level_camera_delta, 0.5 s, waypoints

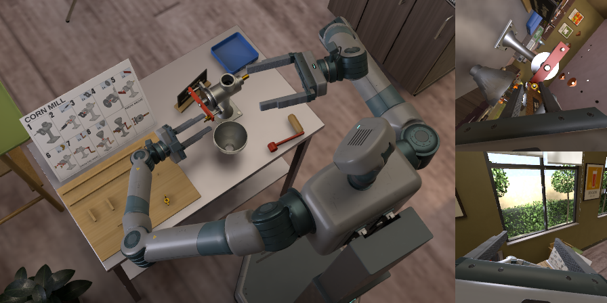R 122 1239 740, -97 9 -24, -21 27 94, 128. L -16 1750 895, 81 0 59, -42 -71 57, 42. Camera 1920, 3 91 41, 100 -4 0

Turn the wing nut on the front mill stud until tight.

R500500500 L507493489500500500500
